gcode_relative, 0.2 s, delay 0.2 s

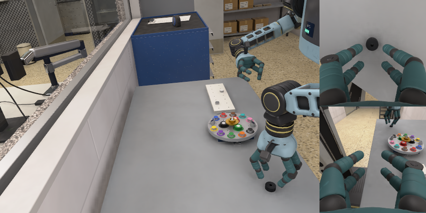R 215 -250 110, -9 96 -27, 100 9 0, 30, tips 19 -23 131, 19 23 131, -19 23 131, -19 -23 131. L 311 254 37, 0 0 -100, 77 -64 0, 34, tips 18 25 131, 19 -25 131, -19 -25 131, -19 25 131. Base. Camera 540 767 531, 7 -88 -46, -99 -2 -11

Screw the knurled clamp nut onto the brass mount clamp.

T1 G91 G1 X0.0 Y0.0 Z0.0 A0.0 B0.0 C0.0 S29.3
T2 G91 G1 X-1.1 Y-0.3 Z-9.7
